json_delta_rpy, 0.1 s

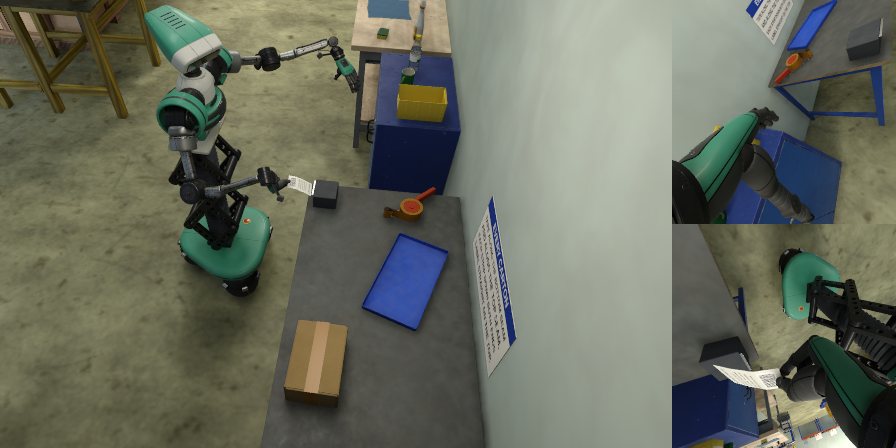R 443 -233 1009, 54 77 -35, -56 2 -83, 0, tips 14 43 123, 17 51 125, 6 45 63, -10 43 56, -22 42 51. L 614 448 1073, 6 3 -100, -71 70 -2, 96, tips 15 27 114, 21 -121 114, 4 -121 116, -13 -122 112, -28 -117 92. Base. Camera 788 -1672 2457, -6 65 -76, 99 12 3

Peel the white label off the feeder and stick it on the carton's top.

{"base": {"forward": 0.0, "left": -0.4, "turn_left": 0.0}}
